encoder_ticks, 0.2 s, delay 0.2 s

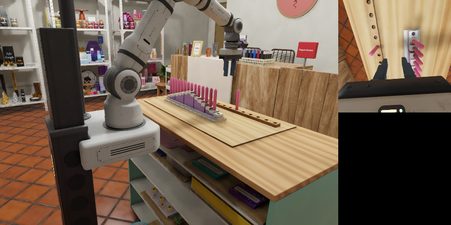R joints -3 28 87 0 65 -87, 633 29 231, 0 0 -100, -100 0 0, 34. Torso joints 536. Base. Camera -245 -820 409, 50 81 -31, 85 -52 1
2016,2372,3038,2050,2784,1058,34,536,0,0,2048

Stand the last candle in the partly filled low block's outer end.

2011,2528,2832,2051,2831,1063,34,536,0,0,2048
